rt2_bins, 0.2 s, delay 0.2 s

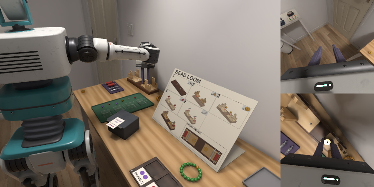R 399 -590 53, 0 0 -100, -51 -86 0, 27. L 516 262 314, 69 -14 -71, -20 -98 0, 46. Camera -737 -292 586, 86 -19 -47, -23 -97 -2

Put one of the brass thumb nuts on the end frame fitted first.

0 128 128 128 128 127 130 172 128 128 128 128 128 128 163
